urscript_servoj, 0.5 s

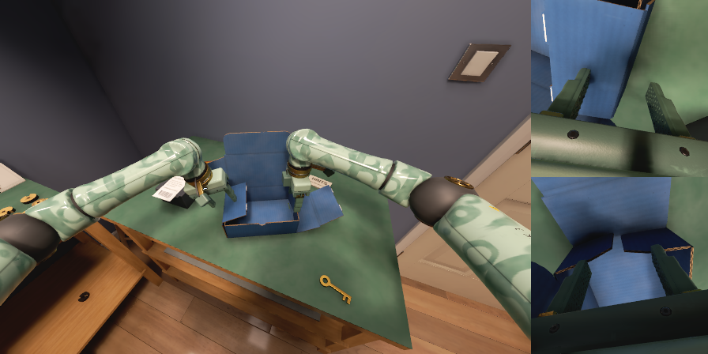R joints 80 21 -77 78 111 -115 -1, 546 -106 88, -2 -1 -100, -100 -8 2, 69. L joints 71 36 -66 98 100 -97 89, 533 127 103, 16 -28 -95, -6 95 -29, 64. Torso joints 299. Base. Camera 163 -2 541, 74 -2 -67, -2 -100 0
servoj([1.4046, 0.3621, -1.3363, 1.3685, 1.9311, -2.0051, -0.0198]) # right
rq_move(94) # right
servoj([1.2360, 0.6325, -1.1483, 1.7103, 1.7448, -1.6867, 1.5613]) # left
rq_move(105) # left
set_torso([0.299])
set_base([0.000, 0.000, 0.0000])

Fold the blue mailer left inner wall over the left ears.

servoj([1.3884, 0.3533, -1.3363, 1.3415, 1.9226, -1.9956, -0.0430]) # right
rq_move(93) # right
servoj([1.2144, 0.5101, -1.2428, 1.6625, 1.4696, -1.7486, 1.6716]) # left
rq_move(152) # left
set_base([0.000, 0.000, -0.0001])
